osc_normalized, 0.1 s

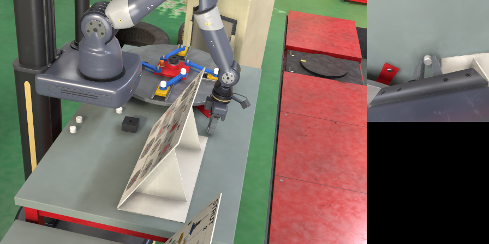R 457 4 18, -13 -1 -99, 16 -99 -1, 20. Base. Camera 546 -1459 1011, -11 82 -56, 98 19 9

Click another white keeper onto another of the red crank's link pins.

[0.006, -0.003, 0.031, 0.000, 0.000, 0.000, 1.00, 0.000, 0.000, 0.000]
